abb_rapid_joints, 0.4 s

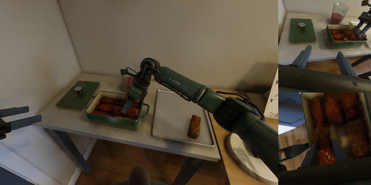R joints 68 11 -65 71 -90 84 -20, 487 59 870, -21 49 -85, 92 -18 -34, 39. L joints -20 37 46 134 83 -75 157, 374 353 959, 75 -43 -49, -50 -87 -1, 65. Torso joints 331. Base. Head 0 40. Camera 114 0 1269, 77 0 -64, 0 -100 0
T_ROB_R: MoveAbsJ [68.0,10.7,-65.2,71.2,-89.7,84.5,-20.0], vmax, fine, tool0;
T_ROB_R: g_MoveTo 38.8;
T_ROB_L: MoveAbsJ [-20.3,37.2,46.3,134.1,83.1,-74.7,156.8], vmax, fine, tool0;
T_ROB_L: g_MoveTo 65.3;
Set_torso [330.8];
Set_base [0.0,0.0,0.0];
Set_head [0.0,39.9];

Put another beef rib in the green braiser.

T_ROB_R: MoveAbsJ [65.1,10.0,-65.8,68.5,-88.1,84.2,-22.0], vmax, fine, tool0;
T_ROB_R: g_MoveTo 29.3;
Set_base [-0.2,0.0,0.0];
